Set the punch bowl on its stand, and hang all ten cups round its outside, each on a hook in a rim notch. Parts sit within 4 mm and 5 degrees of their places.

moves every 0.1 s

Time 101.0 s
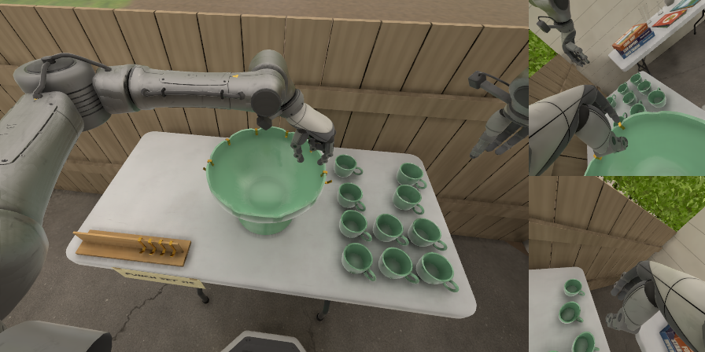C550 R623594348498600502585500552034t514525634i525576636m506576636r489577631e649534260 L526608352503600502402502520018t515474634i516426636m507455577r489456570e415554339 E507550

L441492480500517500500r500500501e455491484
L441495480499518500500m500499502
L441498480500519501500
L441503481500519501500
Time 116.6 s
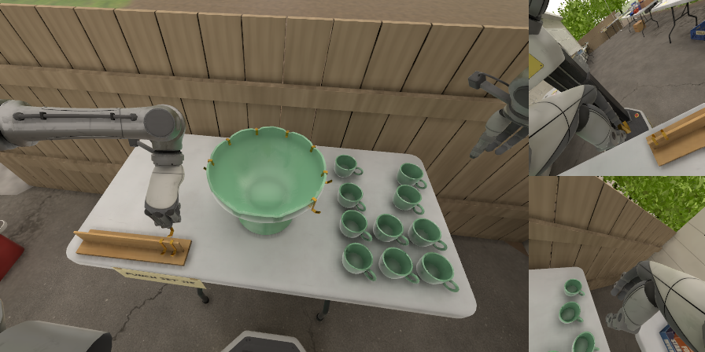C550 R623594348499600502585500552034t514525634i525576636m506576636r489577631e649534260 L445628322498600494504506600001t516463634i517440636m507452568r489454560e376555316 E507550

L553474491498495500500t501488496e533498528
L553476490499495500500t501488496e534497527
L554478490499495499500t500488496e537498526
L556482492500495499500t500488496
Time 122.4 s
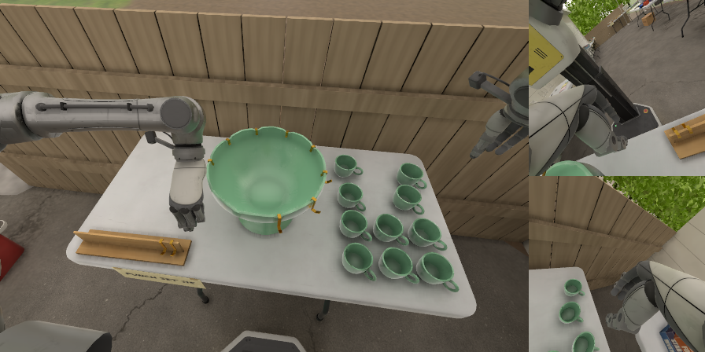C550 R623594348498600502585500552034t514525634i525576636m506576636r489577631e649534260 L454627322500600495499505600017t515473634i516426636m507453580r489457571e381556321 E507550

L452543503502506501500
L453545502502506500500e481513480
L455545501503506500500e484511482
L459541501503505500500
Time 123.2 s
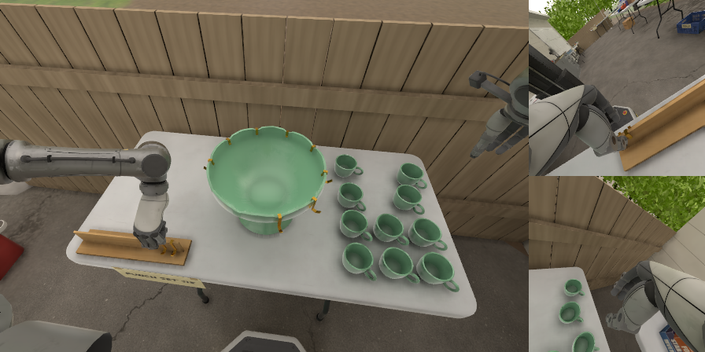C550 R623594348499600502585500552034t514525634i525576636m506576636r489577631e649534260 L426655324500600499511501599017t515473634i516426636m507453580r489457571e369564308 E507550

L498501500
hold
L500500499501500500500
hold
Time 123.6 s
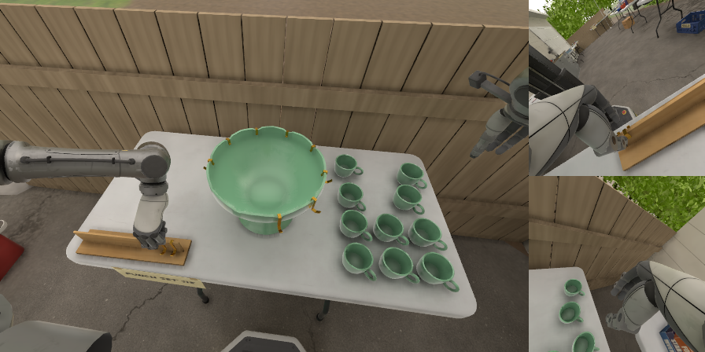C550 R623594348499600502585500552034t514525634i525576636m506576636r489577631e649534260 L426655324500600500511500599017t515473634i516426636m507453580r489457571e369564307 E507550

hold
L500502499500501500500t500498500i500504499
L501505499t501496500i500507499
L501509499500501500500t501496500i500506500
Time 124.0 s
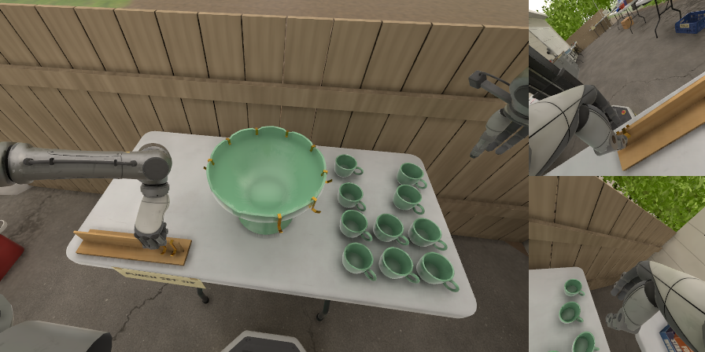C550 R623594348499600502585500552034t514525634i525576636m506576636r489577631e649534260 L426656324500600500512500599014t515471634i516429635m507453580r489457571e369565308 E507550

L501512499500501500500t501496500
L501511499t500497500i500504500
L500507499t501497500i501505500
Lt501496500i501505500
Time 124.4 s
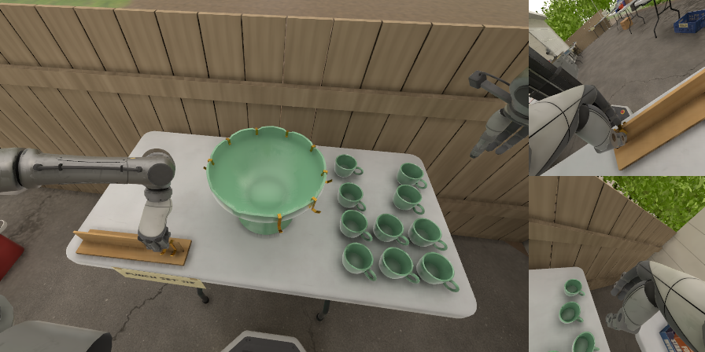C550 R623594348499600502585500552034t514525634i525576636m506576636r489577631e649534260 L426661324500600500513500599007t516467634i517435635m507453580r489457571e370568308 E507550

L500500499i501505500
Lt500496500i500505500
Lt500499500i500502500
Lt500496499i500504498
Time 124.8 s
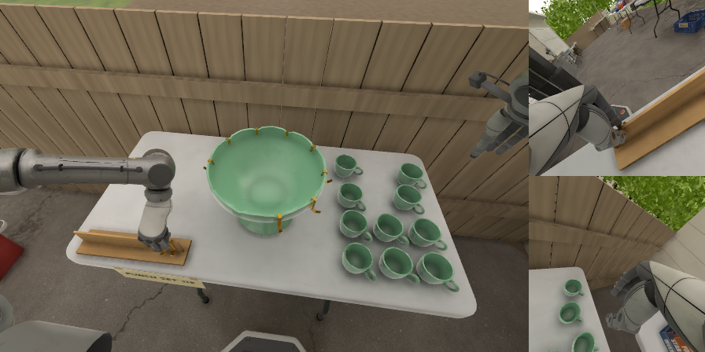C550 R623594348499600502585500552034t514525634i525576636m506576636r489577631e649534260 L426661324500600500513500599003t516464634i517438636m507453580r489457571e370568308 E507550

Lt501492497i502509496m500500497r500500497
Lt501488496i502512495
Lt501489496i502511496m500500496r500500497
L499498499t501489497m500500497r500500497
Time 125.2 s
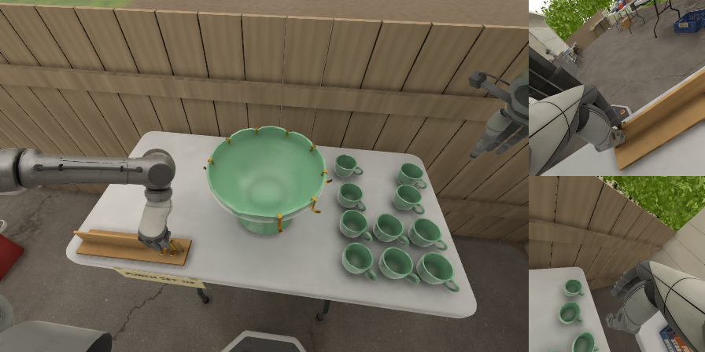C550 R623594348499600502585500552034t514525634i525576636m506576636r489577631e649534260 L426661324500600500513500599001t516463634i517439635m507452576r489457568e370568308 E507550

L499494499t501489497m500500497r500500497
L500487499t501489497m500500497r500500497
L500480499t501489497m500500497r500499497
L501474499t501489497m500500497r500499497
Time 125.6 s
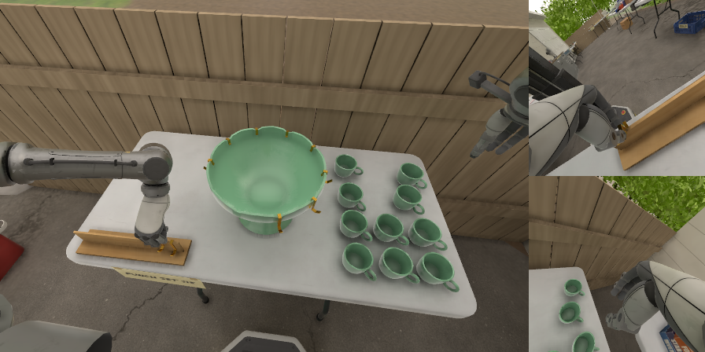C550 R623594348499600502585500552034t514525634i525576636m506576636r489577631e649534260 L426655324500600500513500599001t516463634i518439635m507452573r489456564e369565308 E507550

L502469500t501489497m500500497r500499497
L507465501499501500500t501489497m500500497
L515463502498502499500t501489497m500500497r500499498
L525463503498502498500t501489496m500499497e511486515
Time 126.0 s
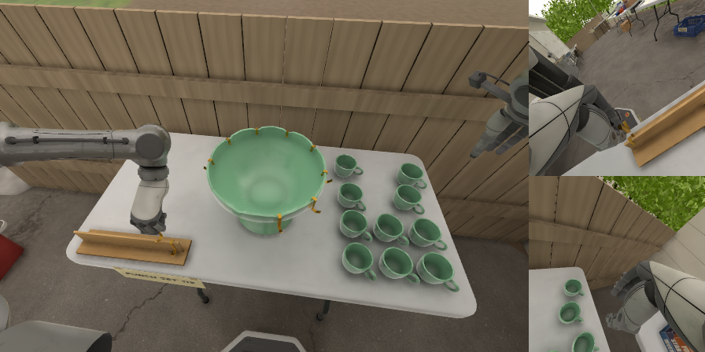C550 R623594348499600502585500552034t514525634i525576636m506576636r489577631e649534260 L431639325501600499515501599001t516463634i518439635m507452569r489455561e369558309 E507550

L534464503498503497500t501489496r500498499e518488521
L540465503498504497500t501489496
L542466501499505498500t500490497
L544468499500506499500t500490497
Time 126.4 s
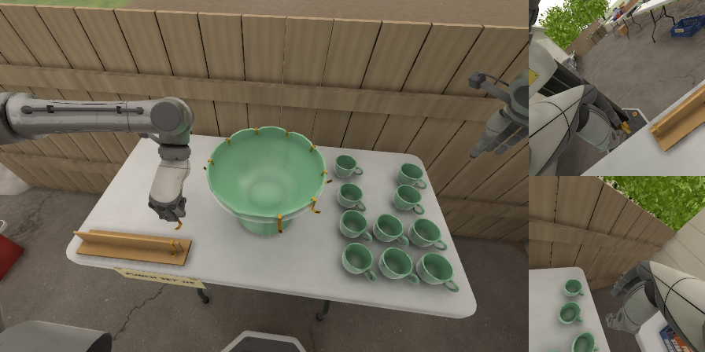C550 R623594348499600502585500552034t514525634i525576636m506576636r489577631e649534260 L449625326504600497521502598001t516463634i518439635m507451567r489453560e377554318 E507550

L546470497500508499500t500489497
L548475496500509500500t500489497
L549482496501509501500t500489497e549497531
L547490496502509502500t500489497
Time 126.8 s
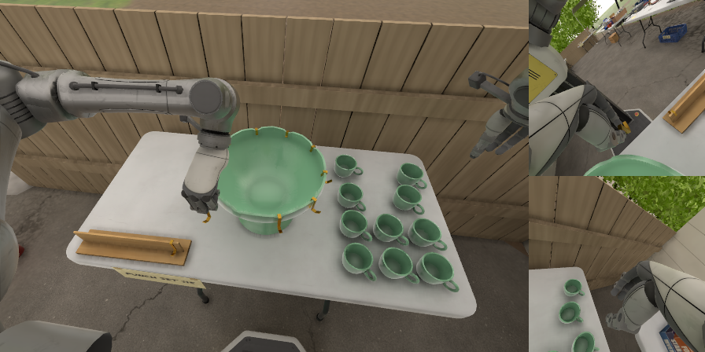C550 R623594348499600502585500552034t514525634i525576636m506576636r489577631e649534260 L470615324502600498534501594002t516463634i518439635m507451567r489453560e395552331 E507550

L543496498502509502500t500489497
L534501499501508501500t500489497
L522503499501505500500t500489497
L511502499501503500500t500489496
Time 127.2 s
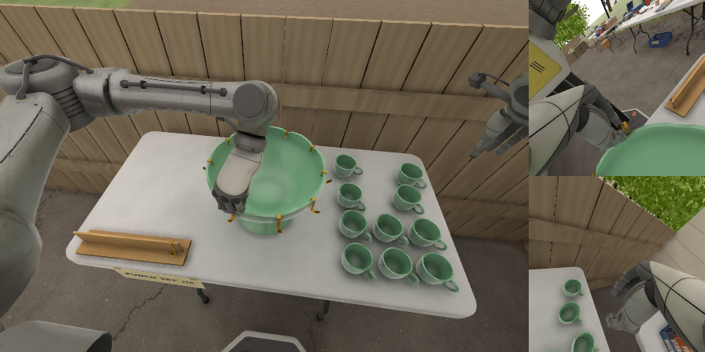C550 R623594348499600502585500552034t514525634i525576636m506576636r489577631e648534260 L482616324500600500543500590001t516463634i518439635m507451567r489453560e412554338 E507550

Lt500489496
Lt500489496
Lt500489497
Lt500489497
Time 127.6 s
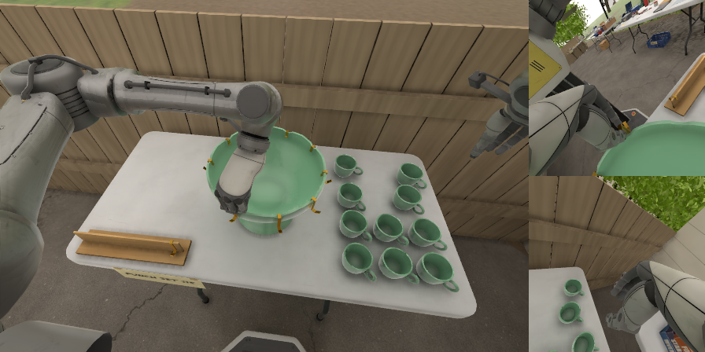C550 R623594348499600502585500552034t514525634i525576636m506576636r489577631e649534260 L483616324500600500544500590001t516463634i518439635m507451567r489453560e413554338 E507550

L500501499501499500500t500489497
L500503500501498500500t500489497
L500506501500498500500t500489497
L500508501500497500500t500489497
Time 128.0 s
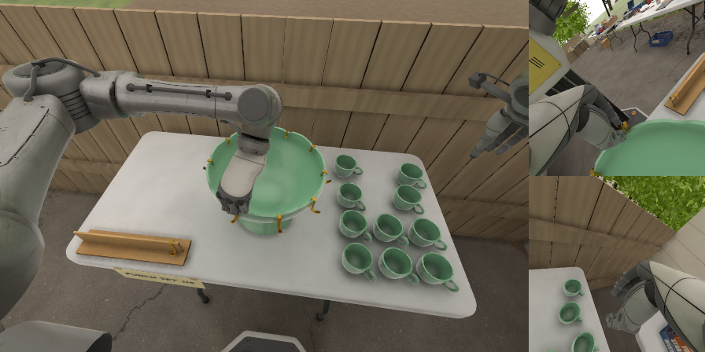C550 R623594348499600502585500552034t514525634i525576636m506576636r489577631e649534260 L483617325499600500542500591001t516463634i518439635m507451567r489453560e413555338 E507550

L500509501501497499500t500489496
L499509500t500489496
L498508499t500489496
L499508499t500489497
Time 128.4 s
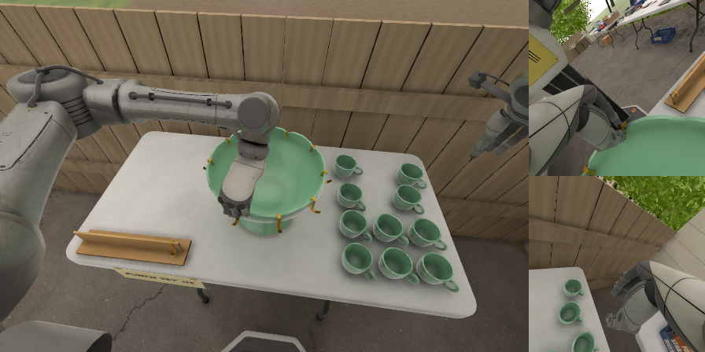C550 R623594348499600502585500552034t514525634i525576636m506576636r489577631e649534260 L484622325500600501540499592001t516463634i518439635m507451567r489453560e413558338 E507550

L499507499t500489497
L499505499t500489497
Lt500489497
L499500499t500489497
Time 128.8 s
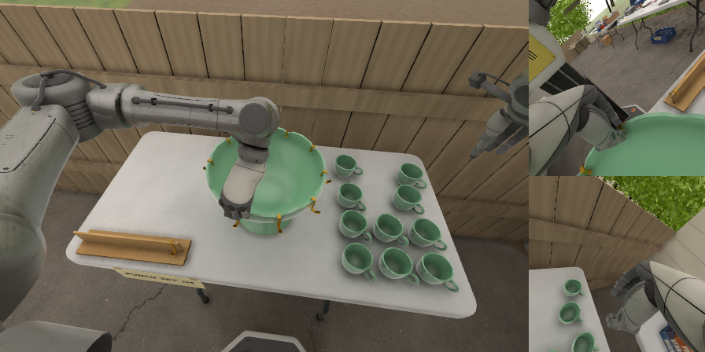C550 R623594348499600502585500552034t514525634i525576636m506576636r489577631e649534260 L484624325500600501540499592001t516463634i518439635m507451567r489453560e413560338 E507550

Lt500489497
Lt500489497
Lt500489496
Lt500494498i501505498
L499500499t500501500i500501500
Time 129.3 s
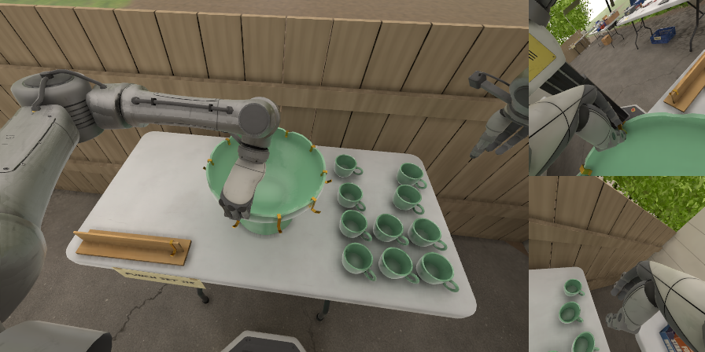C550 R623594348499600502585500552034t514525634i525576636m506576636r489577631e649534260 L484624325500600501540499592002t516463634i518439635m507451567r489453560e413560338 E507550

Li500499500
Lt500501500
L498497499i500499500
L498492499t500501500i500499500
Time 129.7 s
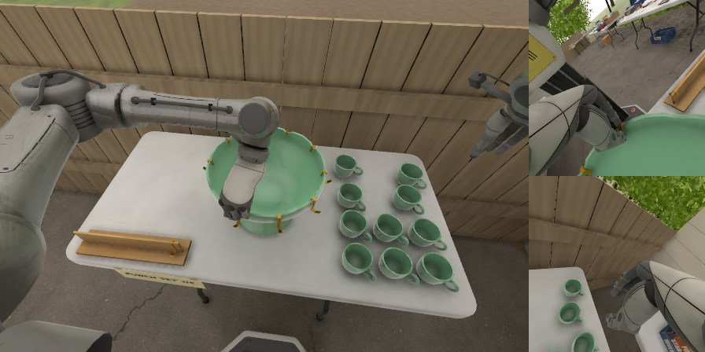C550 R623594348499600502585500552034t514525634i525576636m506576636r489577631e649534260 L484623325500600501540499592004t516465634i518437635m507451567r489453560e413560338 E507550

L498485499t499505500i499495500m500500501e502487502
L497478499t499508500i499490500m500500502r500502505e500482502
L490476497499498500500m500502508r500503507e490485498
L480478496498496500500i499494500m500501505r500503507e477488493
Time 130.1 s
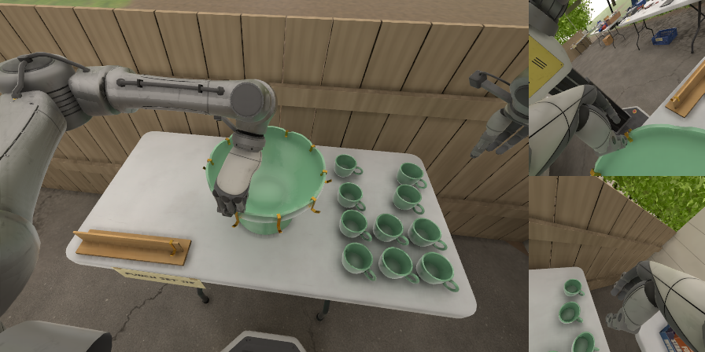C550 R623594348498600502585500552034t514525634i525576636m506576636r489577631e648535260 L481615324500600501538499593016t515472634i517428635m507453572r489456566e411554338 E507550

L467488495498494499500t500501500m499501507r500501506e467492487
L456503495498492499500m499500506e455499480
L452517496497490499500e453506475
L453529498497491499500r500500501e458511474
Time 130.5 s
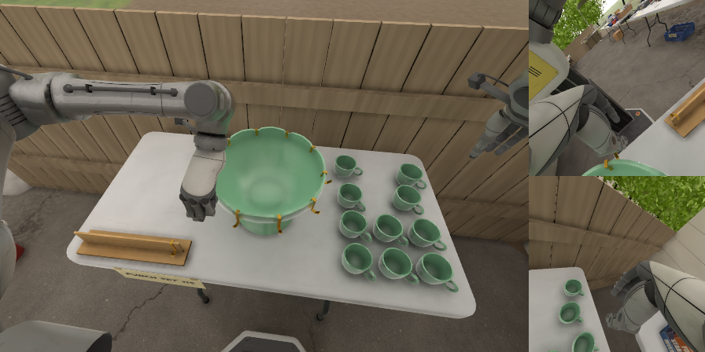C550 R623594348498600502585500552034t514525634i525576636m506576636r489577631e649534260 L466616323502600498528502596017t515473634i516426635m506453579r489456570e393552330 E507550

L457539500498492500500m500500502e466515476
L461544501500493501500
L463546500501495502500
L464547499502496502500
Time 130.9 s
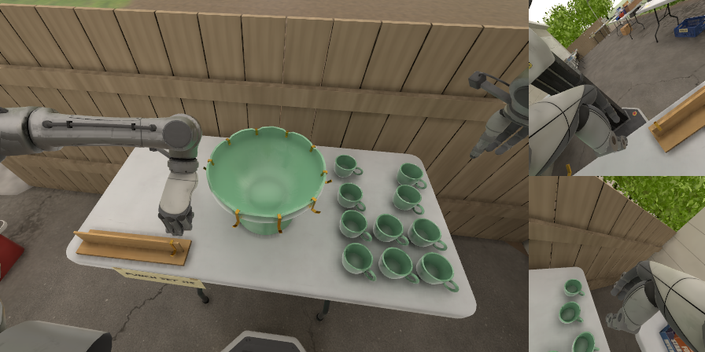C550 R623594348498600502585500552034t514525634i525576636m506576636r489577631e649534260 L446637324501600496517503599017t515473634i516426635m507454580r489456571e380559319 E507550

L466545499502496501500
L470540498502497501500
L477531497503498501500
L485521497503498501500
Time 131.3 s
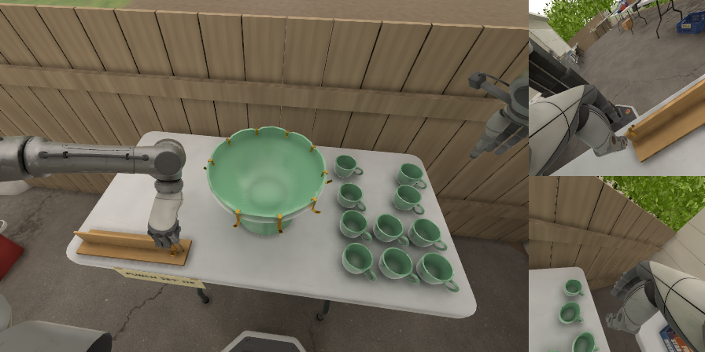C550 R623594348499600502585500552034t514525634i525576636m506576636r489577631e649534260 L435653323500600499512501599017t515472634i516426635m507454580r489456571e374566312 E507550

L491511498
hold
hold
L500499500
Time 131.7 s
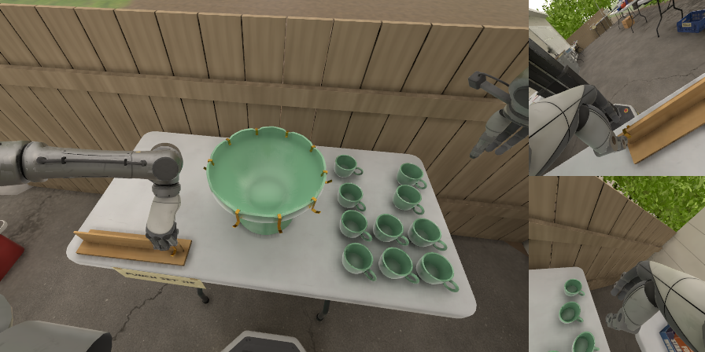C550 R623594348499600502585500552034t514525634i525576636m506576636r489577631e649534260 L433655323500600500512500599017t515472634i516426635m507454580r489456571e372567311 E507550

hold
L500501499t500497500i500503500
L501504498t501496500i500505500
L501507498499501500500t501496500i500505500
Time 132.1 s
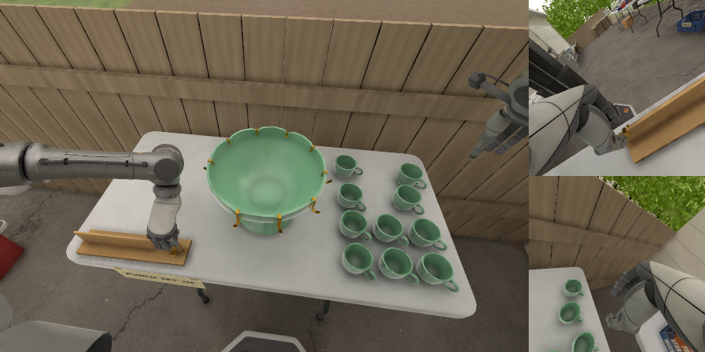C550 R623594348499600502585500552034t514525634i525576636m506576636r489577631e649534260 L434657323500600500512500599012t515470634i516429636m507453580r489456571e373568311 E507550

L501511499t500496500i500505500
L501512499t500497500i500505500
L500509499t500497500i500505500
L499505499t501497500i501506500
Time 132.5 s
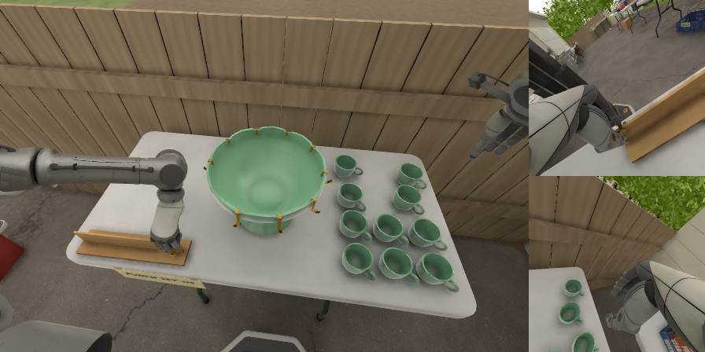C550 R623594348499600502585500552034t514525634i525576636m506576636r489577631e649534260 L434661323500600499513501599006t516466634i517434636m507453580r489456571e374571311 E507550

Lt501496500i501506500
Li501506500
L500499499t500501500i500502499
Lt500496499i500505498m500500499
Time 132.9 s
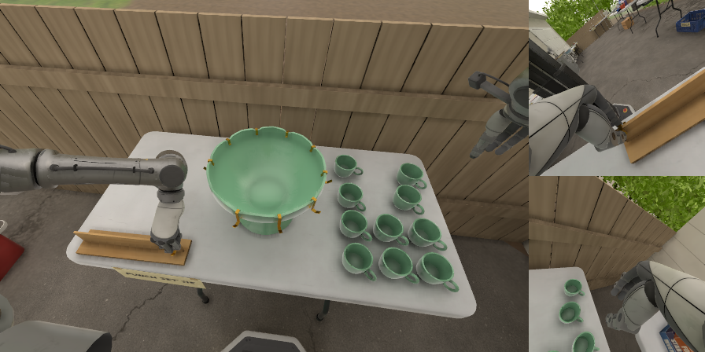C550 R623594348499600502585500552034t514525634i525576636m506576636r489577631e649534260 L434661323500600499512501599003t516465634i517439636m506453580r489456571e374572311 E507550

Lt501491497i502509496m500500497r500500497
Lt501487496i502511496m500500496
L500497499t501488496r500500497
L500493499t501488496i501511496m500500497r500500497
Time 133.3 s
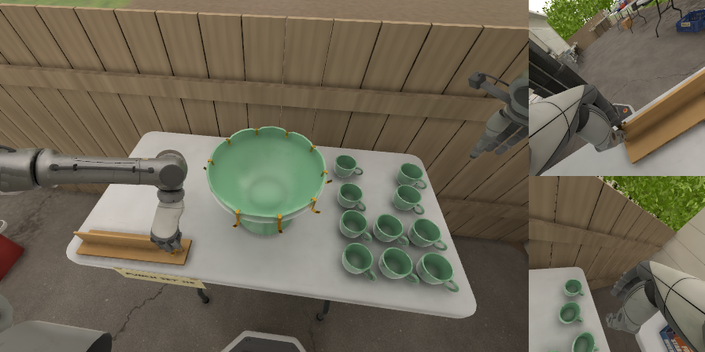C550 R623594348499600502585500552034t514525634i525576636m506576636r489577631e649534260 L434661323500600499513501599001t516463634i518440635m507453577r489456568e374571311 E507550

L499487499t501489497m500500497r500500497
L499479499t501489497m500500497r500500497e498487502
L500472500t501489497m500500497r500499497e499482504
L501467501500501499500t501489496m500500497r500499497
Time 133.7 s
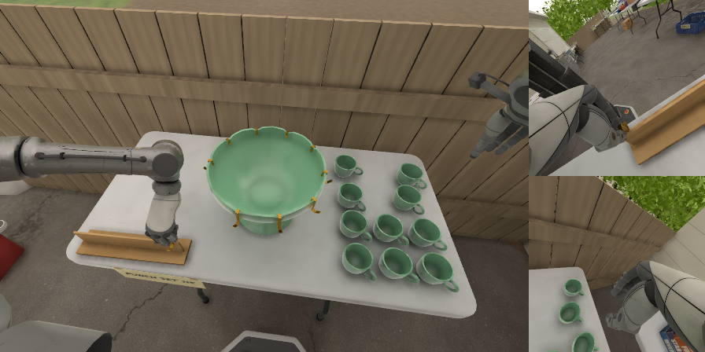C550 R623594348499600502585500552034t514525634i525576636m506576636r489577631e649534260 L434651323500600499513501599001t516463634i517440635m507453573r489456564e373566311 E507550

L504465505500504498500t501489496m500500497r500499497
L508465510500508496500t501489496m500500497r500499498
L513465515501513494500t501489497m500500497r500499498
L518464519502517492500t501489497m500499497r500499499
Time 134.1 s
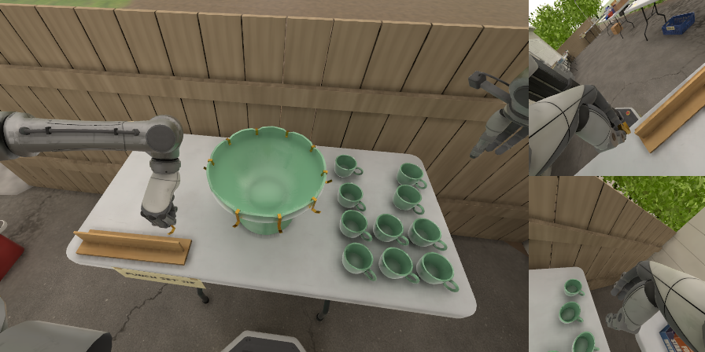C550 R623594348499600502585500552034t514525634i525576636m506576636r489577631e649534260 L439636329507600500527498596001t516463633i517440635m507453569r489454561e373558314 E507550

L522464519503520493500t501489497r500499499
L524465517503522495500t501489497
L525467515503523497500t501489497e525486523
L525470513503523500500t501489497e529479525
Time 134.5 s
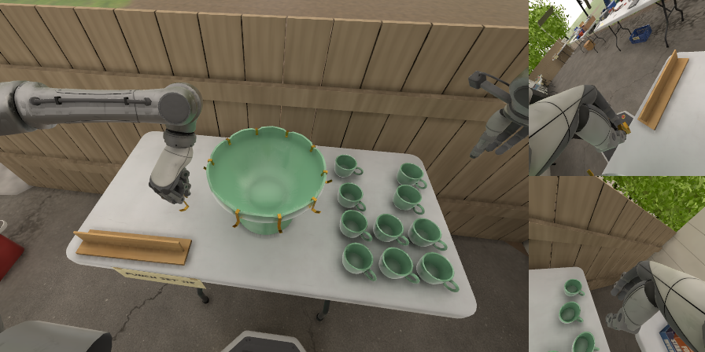C550 R623594348499600502585500552034t514525634i525576636m506576636r489577631e649534260 L450621336514599501557491582002t516463634i517440635m507452568r489454560e381552321 E507550

L525476511503523503500t501489497e537473528
L526483509502523506500t501489497e543470528
L524490508502521507500t501489497e545473525
L521496508501519507500t501489496e544480521
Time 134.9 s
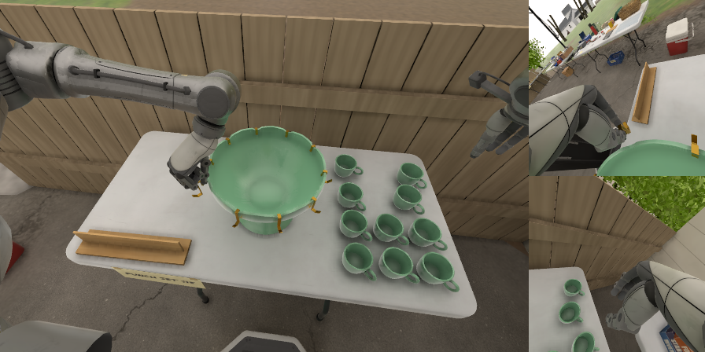C550 R623594348499600502585500552034t514525634i525576636m506576636r489577631e649534260 L460614340506600500581495558002t516463634i517440635m507452568r489454560e398539332 E507550

L516500506501515507500t501489496e537488516
L511502503501510505500t501489496e528494511
L505502501500505502500t501489497e517497506
L501501500t501489497e506497502
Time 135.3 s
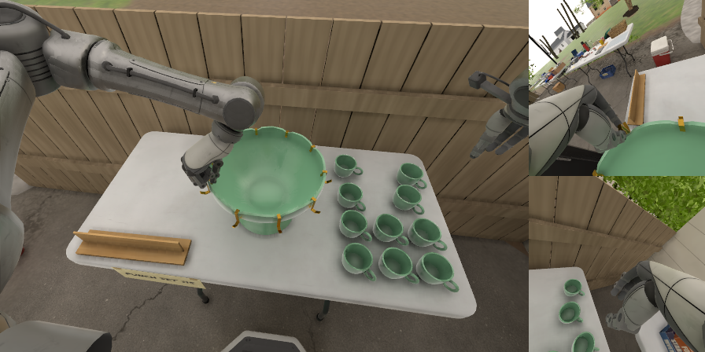C550 R623594348499600502585500552034t514525634i525576636m506576636r489577631e649534260 L464616342500600500588501547002t516463633i517440635m507452568r489454560e410536337 E507550

Lt501489497e503501501
L499499499501500500500t501489497
Lt501489497
Lt501489497
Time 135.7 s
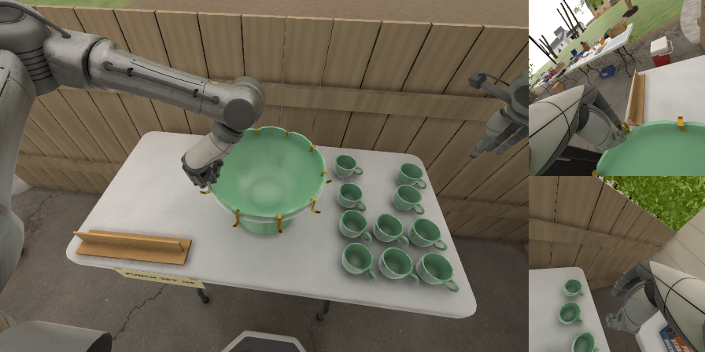C550 R623594348499600502585500552034t514525634i525576636m506576636r489577631e649534260 L465616342499600500588500547002t516463634i517440635m507452568r489454560e410535337 E507550

L499501499t501489497
L500503499500499501500t501489497e506498502
L501506500500498502500t501489497e510495503
L501508500500498502500t501489496e513498504
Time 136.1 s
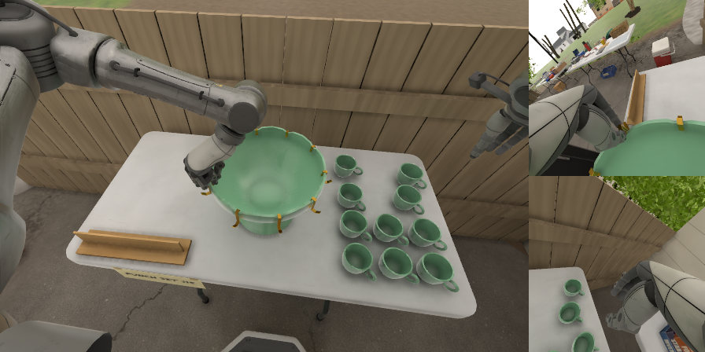C550 R623594348499600502585500552034t514525634i525576636m506576636r489577631e649534260 L465618342498600500587502549002t516463634i517440635m507452568r489454560e412534338 E507550

L501509500t501489496e509501503
L500509500t501489496e505503502
L499508499501500500500t501489497
L499508499t500489497
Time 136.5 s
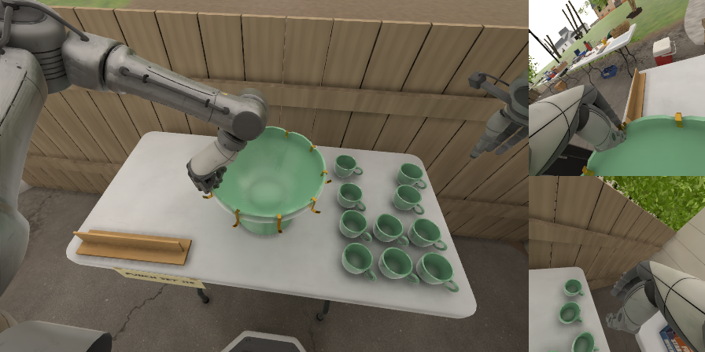C550 R623594348499600502585500552034t514525634i525576636m506576636r489577631e649534260 L465621343497600500587503549001t516463633i517440635m507452568r489454560e415535339 E507550

L499507499t500489497
L499505499t501489497
Lt500489497
Lt500489497
Lt500489497
L499500499t500489496
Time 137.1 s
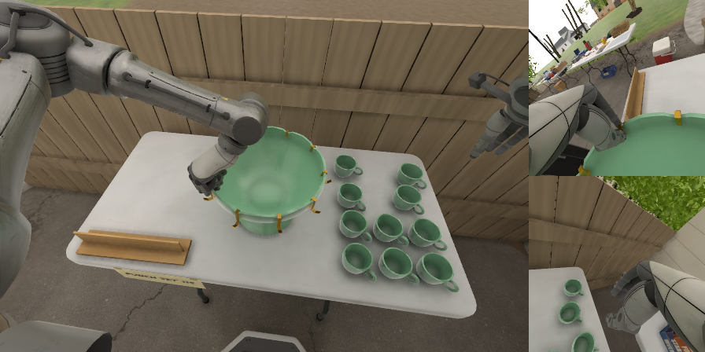C550 R623594348499600502585500552034t514525634i525576636m506576636r489577631e649534260 L465624343497600501587502549001t516463634i517440635m507452568r489454560e415537339 E507550

Lt500489496
Lt500489496
L499499499t500489497
Lt500489497
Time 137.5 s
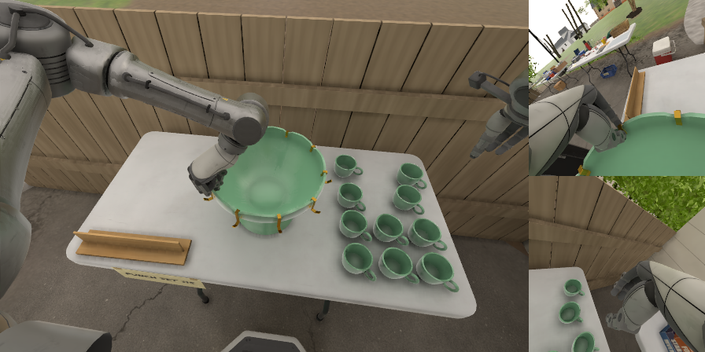C550 R623594348499600502585500552034t514525634i525576636m506576636r489577631e649534260 L465624343497600501587502549001t516463633i517440635m507452568r489454560e415537339 E507550

Lt500489497
Lt500490497i501510497
Lt500495499i501504499
L499500499t500501500i500500499
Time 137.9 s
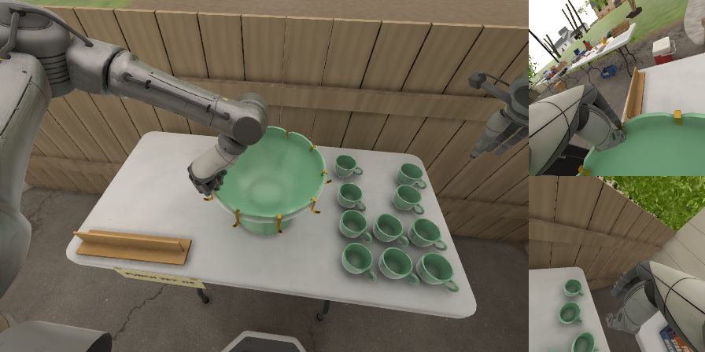C550 R623594348499600502585500552034t514525634i525576636m506576636r489577631e649534260 L465624342497600501587502549002t516463634i517439636m507452568r489454560e415537339 E507550

Li500500499
Lt500501500i500499500
L499496499t500501500
L499491499t500502500i500498500
